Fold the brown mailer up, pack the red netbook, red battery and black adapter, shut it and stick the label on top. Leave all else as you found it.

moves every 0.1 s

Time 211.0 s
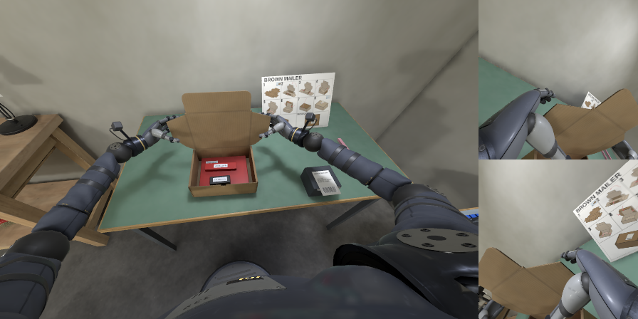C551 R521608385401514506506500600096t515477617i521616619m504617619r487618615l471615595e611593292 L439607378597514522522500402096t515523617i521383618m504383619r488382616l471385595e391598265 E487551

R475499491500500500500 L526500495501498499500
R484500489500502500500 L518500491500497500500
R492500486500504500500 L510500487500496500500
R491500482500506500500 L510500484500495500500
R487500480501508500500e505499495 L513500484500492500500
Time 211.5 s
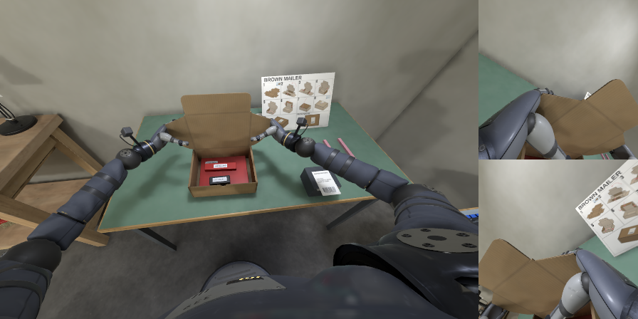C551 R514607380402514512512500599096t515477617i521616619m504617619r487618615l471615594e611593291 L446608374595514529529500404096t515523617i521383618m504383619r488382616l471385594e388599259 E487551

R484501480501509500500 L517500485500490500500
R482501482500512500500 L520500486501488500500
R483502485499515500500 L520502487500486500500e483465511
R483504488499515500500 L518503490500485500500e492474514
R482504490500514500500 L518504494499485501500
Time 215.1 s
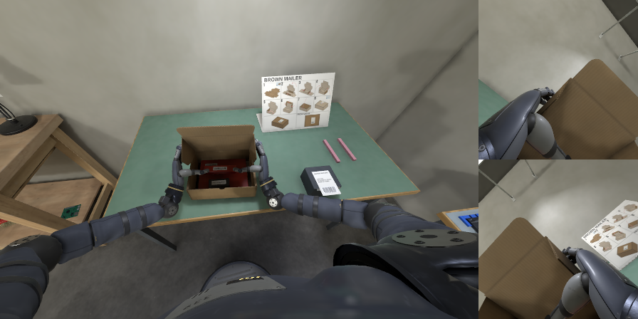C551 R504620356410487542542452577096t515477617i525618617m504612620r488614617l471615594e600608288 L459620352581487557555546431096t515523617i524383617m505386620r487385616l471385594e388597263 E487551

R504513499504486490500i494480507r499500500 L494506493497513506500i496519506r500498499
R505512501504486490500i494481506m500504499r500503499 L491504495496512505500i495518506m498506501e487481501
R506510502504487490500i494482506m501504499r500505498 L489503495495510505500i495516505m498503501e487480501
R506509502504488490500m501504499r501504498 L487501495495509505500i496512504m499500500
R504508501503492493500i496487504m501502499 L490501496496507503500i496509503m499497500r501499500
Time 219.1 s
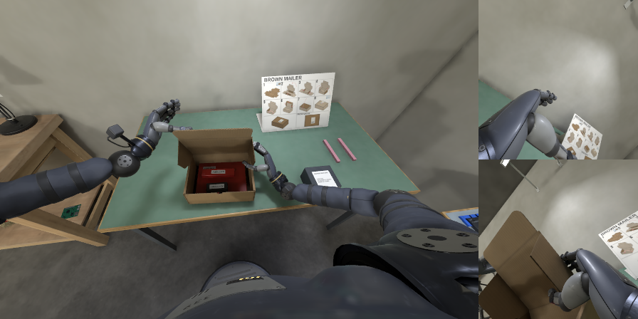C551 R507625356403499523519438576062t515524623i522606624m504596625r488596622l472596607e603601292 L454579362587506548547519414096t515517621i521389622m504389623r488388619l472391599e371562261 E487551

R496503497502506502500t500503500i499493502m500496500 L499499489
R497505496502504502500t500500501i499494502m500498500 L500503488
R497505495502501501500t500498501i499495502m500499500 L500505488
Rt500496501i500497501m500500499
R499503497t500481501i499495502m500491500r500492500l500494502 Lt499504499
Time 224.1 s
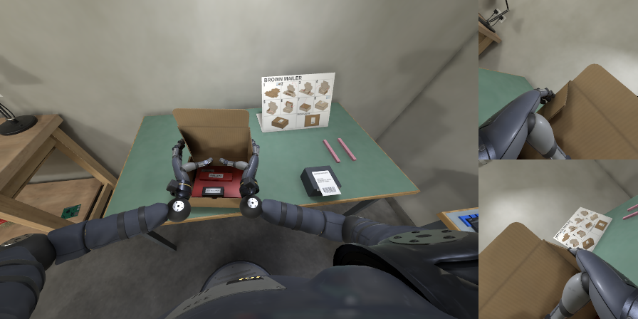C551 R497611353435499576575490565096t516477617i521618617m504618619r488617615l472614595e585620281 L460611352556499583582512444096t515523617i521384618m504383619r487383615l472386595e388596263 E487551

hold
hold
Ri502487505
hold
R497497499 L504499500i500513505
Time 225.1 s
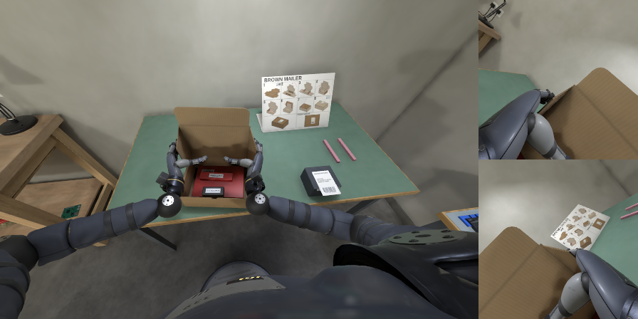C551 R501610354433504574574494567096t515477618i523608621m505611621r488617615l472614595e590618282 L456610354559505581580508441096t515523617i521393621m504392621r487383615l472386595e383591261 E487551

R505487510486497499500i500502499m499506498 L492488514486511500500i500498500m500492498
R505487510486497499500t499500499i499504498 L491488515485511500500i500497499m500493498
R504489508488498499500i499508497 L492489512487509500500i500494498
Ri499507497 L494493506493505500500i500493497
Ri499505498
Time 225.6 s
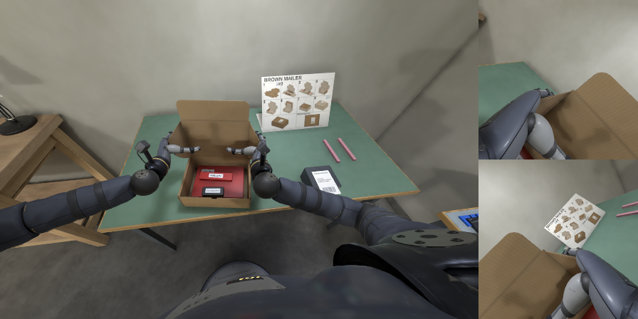C551 R503604358430521568571509570096t515477617i522614619m504617619r488618615l472614595e592613288 L452605360572522565568492427096t515523617i521387619m504383619r487383615l472386595e375575262 E487551

Rt500499500
R500500501 Li501498499
hold
Li500499500
R499500501 L501500499
hold
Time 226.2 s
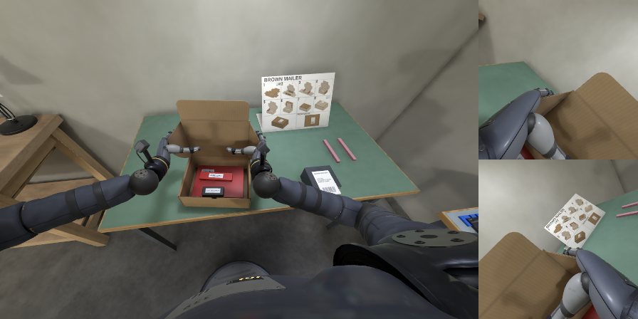C551 R503604359430521569571509570096t515477617i521616618m504617619r488618615l472614595e592613289 L452605360572522565568492427096t515523617i521383618m504383619r487383615l472386595e375575262 E487551

hold
hold
R498496509496500500500 L501499507
R495491516492501500500 L504497514500499500500
R491490517492503499500l500501499 L508497515500497500500
R488494513494505499500 L511499512500495500500
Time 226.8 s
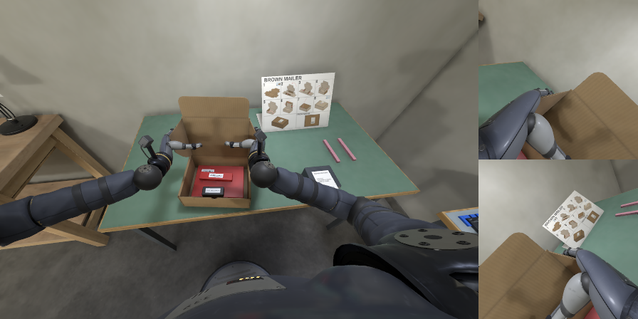C551 R501602363432527568573514567096t515477617i521616618m504617619r488618615l472614595e587612294 L454604364571522567569492428096t515523617i521383618m504383619r487383615l472386595e377576266 E487551

R484496508497506499500 L515499506500493501500e514502520
R482498503499507498500l499502498 L519499501500493501500e516503520
R484499499500506498500 L523498498501495500500i500501500e519532504
R485499495501504499500 L517499495501497500500i501503501e520559483
R487501488506501500500i500494503m500495502 L509501488505499500500i501507503m501506502r501502501e515554475
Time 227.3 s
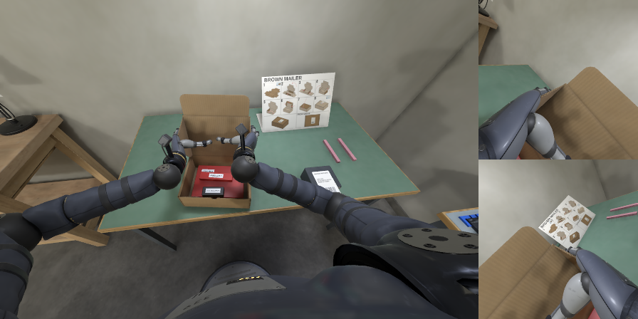C551 R495601365442531575581513557096t515477617i521623614m504623616r487621613l472614595e573615297 L461604365562523575578493438096t515523617i520376614m504376616r487379614l472386595e386588268 E487551

R490503481512498500500m500492503r500496502 L506503482511501499500i501510504m501509503r501504502
R492505478515497500500i501489505m501490504r500494503 L506505480516502499500i501511505m500510504r501505502
R493506477516497501500i501488506m501489504r500493504e509505487 L506506479517503499500i501512506m500511504
R493508476518497501500i501487507m501488505r501493504l500503497e509505487 L507508477518503499500i501513506m501511504r500505502
R492509476518497500500i501486507m501487504r501492504e507505487 L508508477518503499500i501514506m501511504
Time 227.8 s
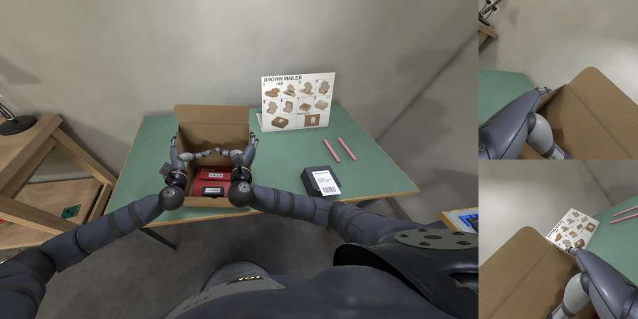C551 R495603355443511582582498557096t515476617i520622615m504622617r487621614l472614595e577618291 L460606356560503580580509440096t515523617i521379615m504379617r487381614l472386595e388602256 E487551

R492506483512496500500i501486507m501487504 L509505484512504499500i501514506m501512504r501505502
Ri502485507m501487504r501492503l499503497 Li502515507m501512504
Ri502484507m501486504 Li502516507m501513504
R491499498m501486504 Li502516507m501513504
R490499497501497500500i501484507m501486504r501493503l499504496 L510499498501504501500i502517507m501514504
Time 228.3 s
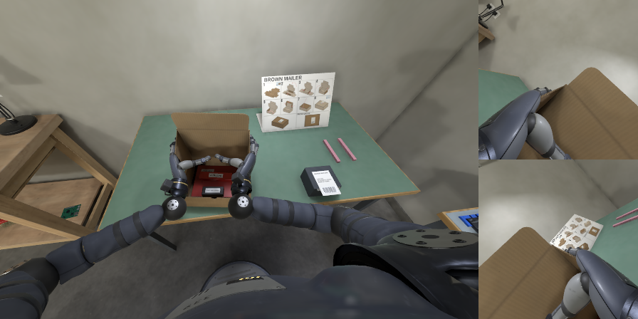C551 R495605351444503583582492556096t515477617i521620616m504620618r487619615l472614595e578619288 L459607352560494580580514441096t515523617i521380616m504380618r487382615l472386595e389605252 E487551

R490501496503498501500i501483507m500485504r501493503l498504496 L510500496503503500500i502517507r501504502
R489502494505500501500l498505495 L510502494505502500500i502518507m501514504
R489505490508499501500i502483506r501493503l498505495 L511504491508502500500i502518507m501514504
R490507487510498500500i502483506m501485503l498505495 L511506488510503500500m501514504
R490509485512497499500i501483506l500500499 L511508486511504500500i502518507
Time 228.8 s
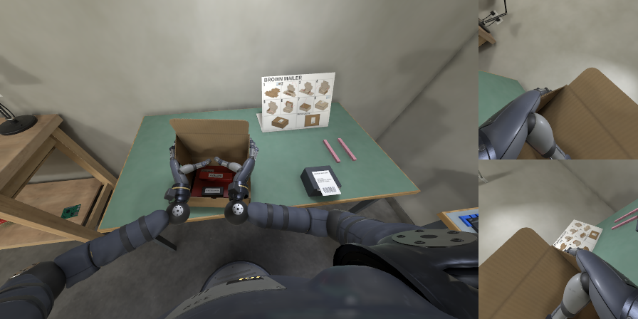C551 R495606349448495585585488551096t515477617i521618617m504618619r487617615l471617592e575621286 L459609350557487581582518445096t515523617i521381616m504382618r488383615l472386595e392608250 E487551

R490511484514496499500i501483506l501497503 L511509485512504501500i501519507m501514504
R490513482515495499500r501495502 L511511484513504501500
R490514483515495499500i501483506 L511511484512505501500m501514504r500502501
R490509488510496500500 L511507488508505501500i501519508
Rm500486503 Li501520508m501515504
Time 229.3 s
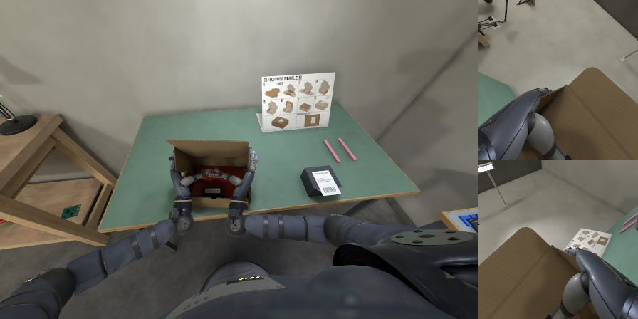C551 R495612342448475582585475546096t515477617i521617617m505617619r488617616l472615594e574623283 L459614342557470577582529451096t515523617i521382617m504382619r488383616l472386595e395612248 E487551

Rr501496502 Lr500501501
Ri501482506 Li501521507
R491500497500495498500r500496501 L512499498500505503500
R495503494500491494500i500482506r500496501 L508501495500508507500
R498506492500486490500e526488507 L503503493499512511500i501521507
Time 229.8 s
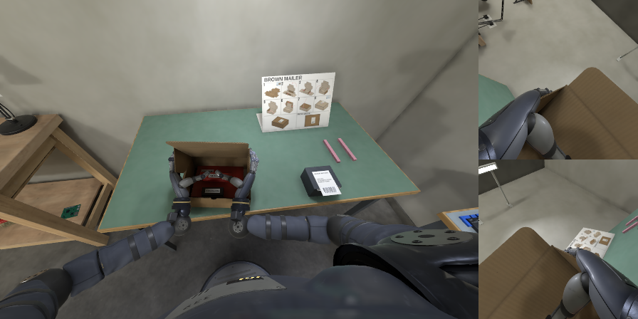C551 R495612341445476580583473548096t515477617i522617617m504617619r488616615l472615594e577622283 L458614342559471575580531449096t515523617i521382617m504382619r487383616l472386595e394611247 E487551

R500507490500484488500r500497501e531484508 L501503491499514513500i501521507m501515503r500501500
R502508491499485487500r500498501 L500504491500514514500r500499499
R502508491499486487500i500484506m499488502r500499501 L499505492500513514500m501512502
R504507492500487487500i500489504m499496500r500501500 L497506492501512515500i502514504m500505501
R505506493501487487500i500492503m499500500r500503499 L497506493502512514500i502510503m500501500
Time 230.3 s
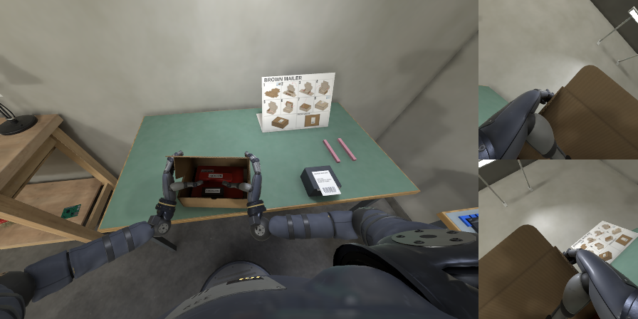C551 R498617336424491565561455566096t515477617i521608621m504606621r488615616l472615594e593614286 L455618337579487561558548434096t515523617i521393621m505395622r487383615l472386595e383601246 E487551

R505506494502487489500i500494503m499503500 L497506494502512513500i502507502m500497500
R505506494502488490500i501497502m500508499 L496506495503511511500i501504501m499492498
R505505495503489492500i501499501m500509498 L496505496503511509500i501502501m499490498
R504503497502492495500i500501500m501507498 L498503497502507506500i501499500m499492498
R501502498i500502499m501504499 L500502498i501498500m500495499
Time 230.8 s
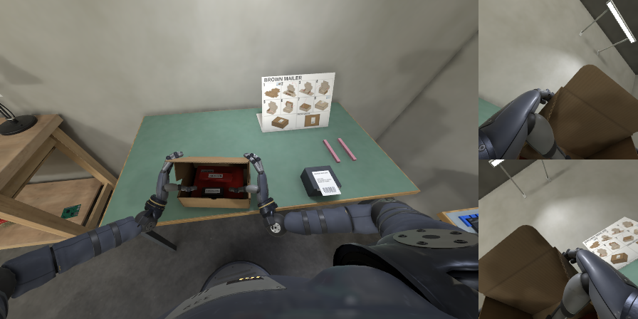C551 R500619334414500551543446572096t515476617i521610621m504616619r488617615l472615594e602606287 L453620335588496547540558429096t515523617i522391621m504384619r487383615l472386595e379595247 E487551

Ri500503498 Li500497499
Ri500503499m500501500 Li500497499
Ri500503499 Li500497499
Ri500502499 Li500497499
R501500499i500501499 Li500498499
Ri500502499 Li500498499
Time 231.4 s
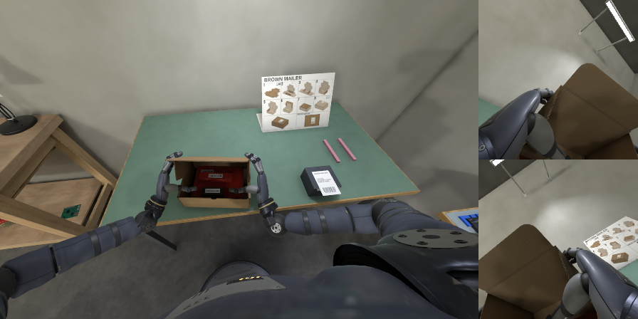C551 R500620333414500550542446573096t515477617i521615619m504617619r488617615l472615594e603605288 L453620335588497547540558429096t515523617i522385618m504383619r487383615l472386595e379595247 E487551

hold
Li499499500
Li499500500
hold
R502502502501498499500t501508505i500490506m500492505r500492505l500492506 L496500500498504500500t500495503i500502501m500506504r500505503l500504504
R503505506502493498500t500512506i500487507m500488506r500488506l500489508 L488501501493510498500e491483505
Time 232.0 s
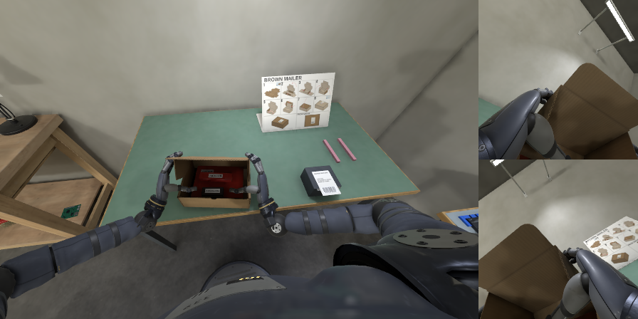C551 R500620334413500550541445573096t515478618i522616619m504616620r488616617l472613596e603605288 L453620335589498545538557427096t515522618i521383618m504384620r487384616l472387595e378594247 E487551

R504508508503489497500i499499500m500488505r500488505l500490507 L479500503490513497500r500504503l500504503e488477507
R503511509503487497500t500511504m500488502r500489502l501490506 L472497505489512497500
R502511509503487497500t500509502i499503497m500490500r499503499l501492504 L465492507489508497500
R503510509503488497500t500508501m500487500l501494503e502487512 L457485509489502498500i500501501
R503508506502491498500t500505500m500501500l500492503 L462474512490498499500t500496501i500503501m500502500
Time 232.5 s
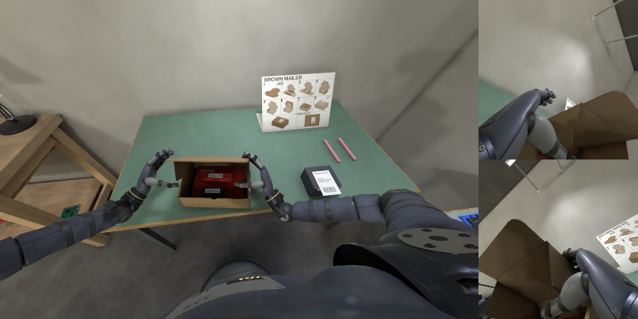C551 R502624338405502530523439576096t515495624i521615619m505600625r487608620l473598605e606598293 L437617337595500530528540413096t515518620i521385619m504389623r488388619l472391599e371581247 E487551

Rt500504500l499498501 L479462514492496499500t500499500i500504502m500500499
R499503500499498499500t500505500r500501500l499494503 L493455517493496499500t500501500i500504502
R498501500t500505500l499493503 L498452518494496499500t500502500m500499500
Rt500505500 L498451517495496499500t500501500i500501501
Rt500504500l499496502 L498451517495496498500e495481497
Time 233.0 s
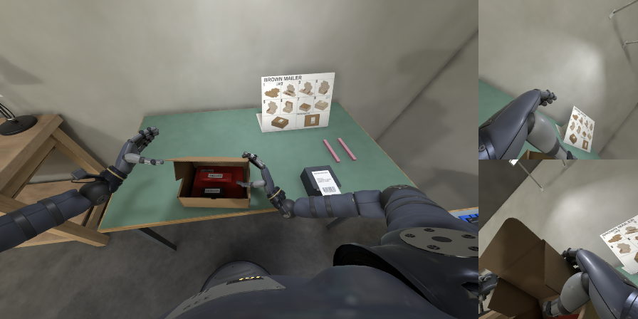C551 R503625339404503527519438576091t515503624i521615619m505602625r487611620l474596607e606597294 L431594346593503537535528410096t515517620i521389621m504389623r488388619l472391598e366569242 E487551

Rt500502500i500499500m499498500r500499500l498506497 L505459514495496499500e497486500
Rt500509501i500495502m499495501r500498501 L521472510496497499500
Rt501517500i500491504m500493501r500498501 L536485504496498500500
Rt501522499i500489504m500491501r500497501 L546494501497499500500e507514515
Rt501516498r500497501 L541498499498500500500
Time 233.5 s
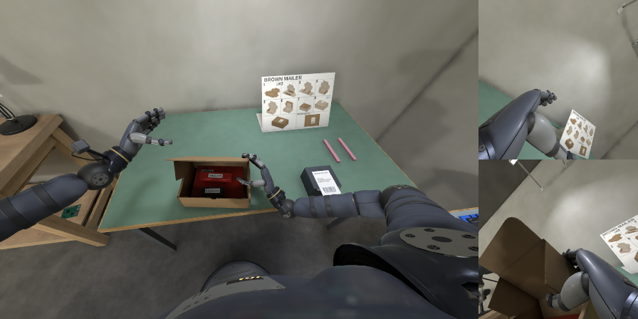C551 R503625339404503527519438576070t516519625i521607622m504601625r487608621l473599605e606597294 L444580351591505541539520410096t515517620i521389621m504389623r488388619l472391598e367569245 E487551

Rt501513497i500490504m500486500l500497501 L522501499
Rt500512497i500489505m500483500r500495501l500495502
Ri499487505m500482499l500495502
Ri499486505l499498501
Rt500511499i500488504m500485500r500498500
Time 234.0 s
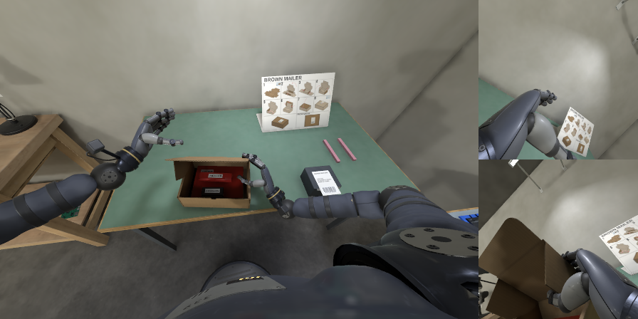C551 R503625339404502528521438575067t516521623i521607623m504599625r487603622l473595607e606598294 L450581350591505540539520410096t515517620i521389622m504389623r488388619l472391598e368570248 E487551

Rt500510499i500489504m500487500
Rt499508500i500489504m500488500l500501500
Rt499509499r500499500
Rt499511499i500488504 L498499500
Rt500513498i500486504r500498500
Rt500514498
Rt500515498m500487499 L499500500
Rr500497501
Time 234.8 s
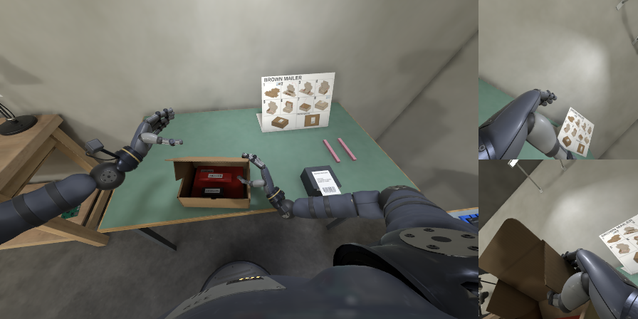C551 R503625339404501528521438576068t516520623i521607624m504598626r487601621l473597606e606598294 L450581350591505541539520410096t515517620i521389622m504389623r488388619l472391598e368570248 E487551

Rl500499501 L499501498
L501507489499500500500
L503513479499500501500
L504518474
L505519474500501501500
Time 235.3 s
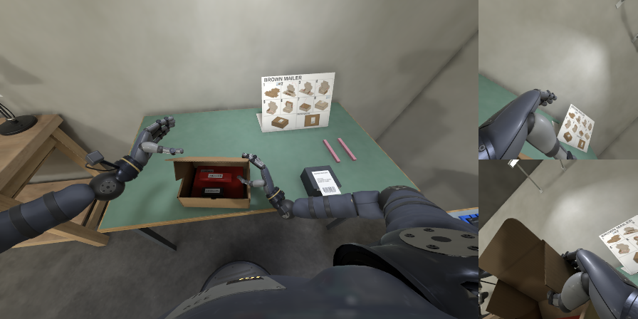C551 R503625339404501528521438575067t516520623i521607624m504598625r487601622l473596607e606598294 L450584345591506541539519410096t515517620i521389622m504389623r488388619l472391598e367571244 E487551

L507521475500503502500
L509523477501504503500
L510525483501504503500t498502499
Rt503513498i499489503l500501499 L510527490501504504500
L509527497501504505500t495504498
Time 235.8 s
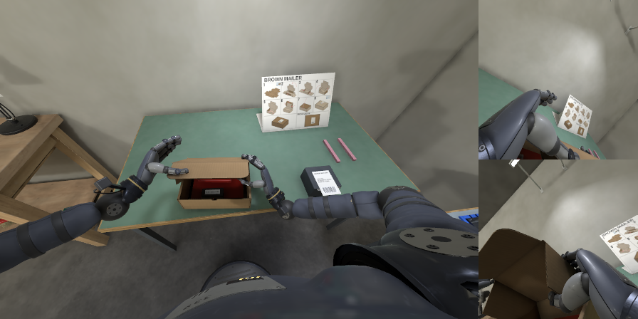C551 R503626338404501527520438575067t513520623i521606624m504598625r487601622l473595607e606598294 L455597333593510535533522408096t520515621i521389622m504389623r488388619l472391598e367574240 E487551

R500499500499499499500t505513498l500502499 L508527501500503505500t493504498
L507525506497503505500t490505498e505505513
L506522511493502504500t489504498
R500499500t504513499i500492503 L505518514491502504500t488504498
L504517515490501504500t488501498
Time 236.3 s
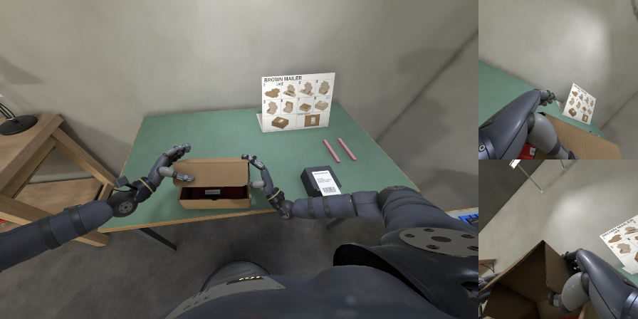C551 R503626338404501527521437575066t515520623i521606624m504597625r487601622l473595607e605598294 L458609337594520529526515405096t519520620i521389622m504389623r488388619l472391598e369577246 E487551

L503514516490500503500t489499499
Rt504512499r500498500 L502512515490499503500t490497500
L501507511494500502500
Rt503510500i500491503m500489500l499503499 L501504506498500501500t495497501
Rt502510499 Lt497497501
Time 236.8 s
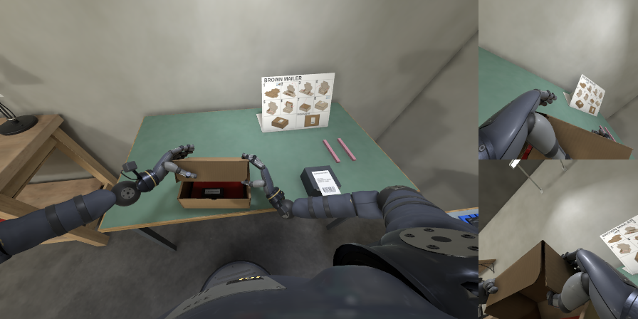C551 R503625339404501527521437575069t516519624i521608623m504598626r487601622l473596607e605598294 L458613342593527525526502403096t510519619i521389622m504389623r488388619l472391598e370575251 E487551

Lt499497501
Rt502513498l500498501 Lt500497501
Rt502514498i500490503m500488499 Lt500497501
Rt502511499i500492503m500490500 Lt500498501
Rt501504500i500497501m500496500r500499500l500501500 Lt501497501
Rt500499500i500501499m500501500r500501500l500502499
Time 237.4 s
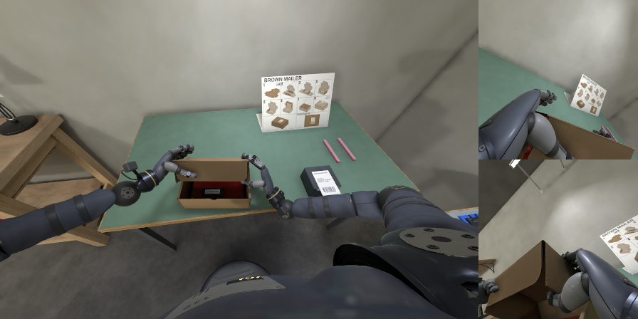C551 R502625339404501527521438575070t515519624i521609623m504599626r487602622l472596606e605598294 L458613342593528526526503403096t513517620i521389622m504389623r488388619l472391598e370575251 E487551

Rt500497500i500502499m500502500r500502500l500503498 Lt501497501
Rt500496500i500503498m500503500r500503500
Rt501496500i500504497m500503500r500503500l500505497
Rt500480501i500510494m500511497r500510496l500509495
Rt500470498i500516488m500514493r500518490l498520486
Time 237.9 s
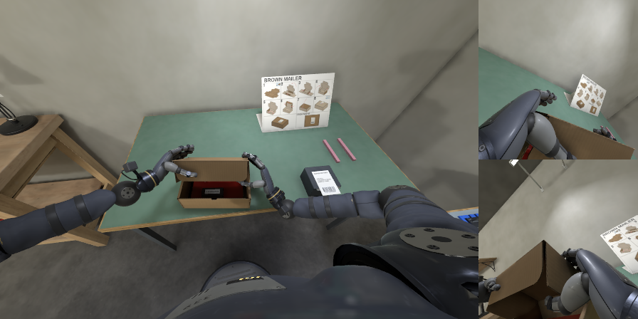C551 R502625339404502526519438576093t515505625i521617618m504608624r487610620l473602604e606598294 L458613342593528526526503403096t515517620i521389622m504389623r488388619l472391598e370575251 E487551

Rt500476497i500512491m500513493r500514492l499516489 Lt500498501
Rt500484496i500504497m500505497r501505497l499509494
Ri500497503m500499502r501497502l500499500
Ri500494505m500495504r500494504l500496503
Ri501493505r500494504
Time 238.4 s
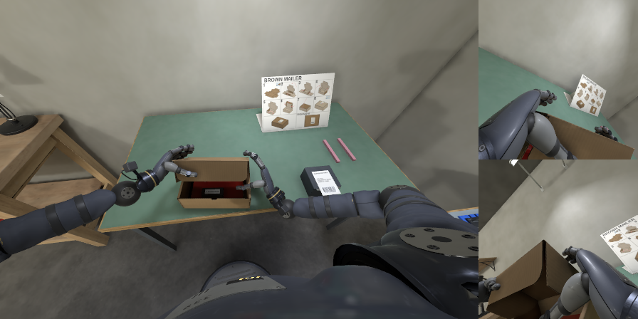C551 R503625339404502526519438576096t515482620i521621615m504613622r488616616l472610598e606597294 L458613342593527526526503403096t516518620i521389622m504389623r488388619l472391598e370575251 E487551

Ri501493504r500495503
Ri500493504
Ri500493504 Lt498497501
hold
hold
